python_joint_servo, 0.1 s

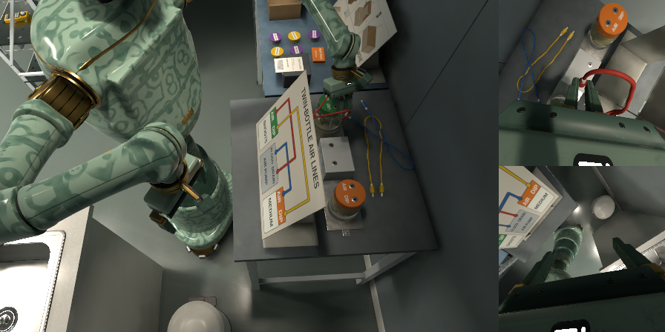R joints 129 61 -110 115 -107 117 -167, 372 -294 1321, 0 0 -100, 0 -100 0, 110. L joints 84 45 -97 82 107 -59 10, 572 226 1106, 31 -32 -89, -67 -74 3, 13. Torso joints 512. Base. Camera 630 -444 1959, -25 39 -89, 89 45 -5
right.servo_j([2.260, 1.064, -1.920, 2.006, -1.874, 2.040, -2.922])
right.gripper.move(0.110)
left.servo_j([1.470, 0.787, -1.699, 1.439, 1.860, -1.033, 0.180])
left.gripper.move(0.013)
torso.move(0.512)
base.move(0.000, 0.000, 0.000)

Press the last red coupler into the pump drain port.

right.servo_j([2.261, 1.065, -1.919, 2.005, -1.873, 2.042, -2.924])
left.servo_j([1.389, 0.705, -1.669, 1.337, 1.816, -0.893, 0.082])
left.gripper.move(0.000)
